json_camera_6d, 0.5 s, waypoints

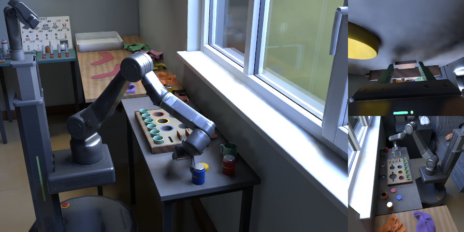R 37 169 1607, -21 31 93, -96 11 -25, 68. Base. Camera 1584, 0 -91 -42
{"arm": {"position": [0.037, 0.169, 1.607], "rotation": [0.185, 0.943, -0.277, -0.961, 0.114, -0.254], "gripper": 0.068}, "base": [0.000, 0.000, 0.000]}

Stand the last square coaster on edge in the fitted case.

{"arm": {"position": [0.037, 0.166, 1.605], "rotation": [0.188, 0.942, -0.280, -0.960, 0.116, -0.254], "gripper": 0.045}, "base": [0.000, 0.000, 0.000]}
